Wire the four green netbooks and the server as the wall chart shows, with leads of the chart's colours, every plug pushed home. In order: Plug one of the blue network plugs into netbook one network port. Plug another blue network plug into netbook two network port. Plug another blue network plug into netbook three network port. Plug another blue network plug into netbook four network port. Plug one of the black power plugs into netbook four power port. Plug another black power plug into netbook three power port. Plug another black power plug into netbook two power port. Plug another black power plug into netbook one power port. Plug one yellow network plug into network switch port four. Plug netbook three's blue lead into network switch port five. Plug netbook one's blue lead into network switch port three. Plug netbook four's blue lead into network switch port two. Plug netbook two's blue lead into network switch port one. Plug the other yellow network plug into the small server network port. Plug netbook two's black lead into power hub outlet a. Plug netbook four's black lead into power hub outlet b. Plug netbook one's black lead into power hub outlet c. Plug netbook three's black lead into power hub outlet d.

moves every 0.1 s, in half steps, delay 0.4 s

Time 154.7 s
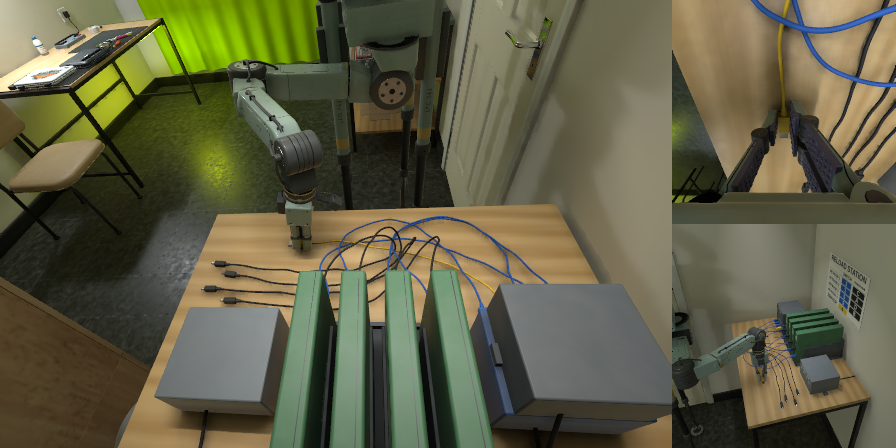C548 R466645367484599500498500400014e437586448

R503474501
R505446496500496500500e506466498
R509414490500490500500
R521404480502478499500
R531416466502460499500
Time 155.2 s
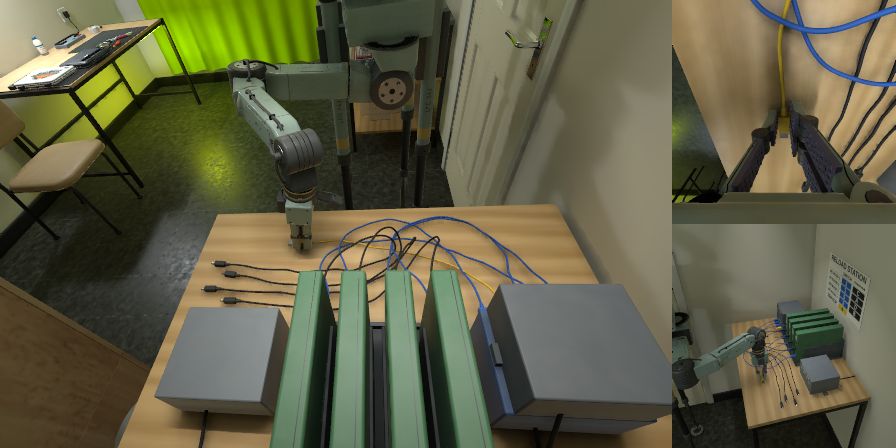C548 R466644367484599500498500400014e437586448

R538438456500450500500
R541452452500446500500e514482453
R539458453500444500500e514484455
R539460453500444500500
R548462454500444500500
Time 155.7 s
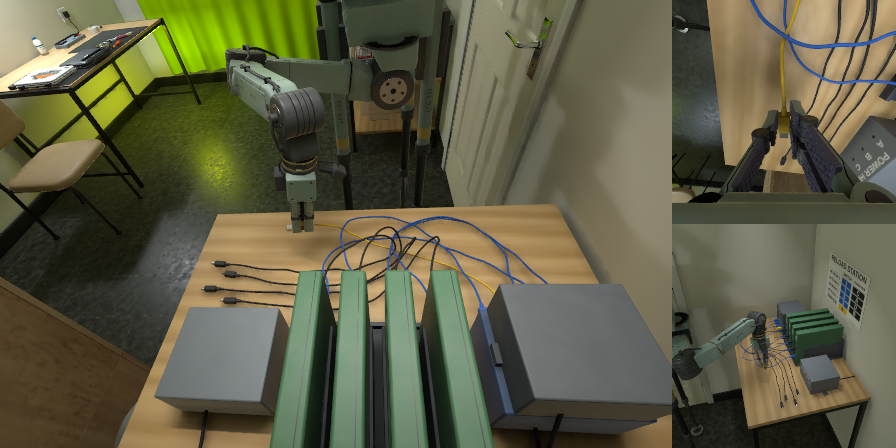C548 R471623362484599497520500402014e439577444

R559464455500446500500
R581470458498448501500e526490439
R604482465498454501500e534486432
R625492470500460500500e541488423
R629500475500468500500e546490423
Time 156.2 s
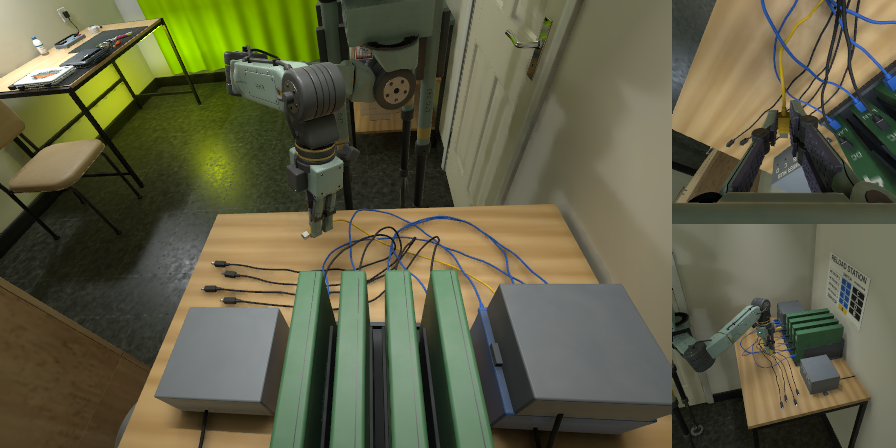C548 R482612349488599490564500424014e443574431

R628502480499472498500e551490426
R633502482499472498500e558492423
R631502481499472498500e567492423
R631504481499472498500e572494425
R628502480499472498500e577494429
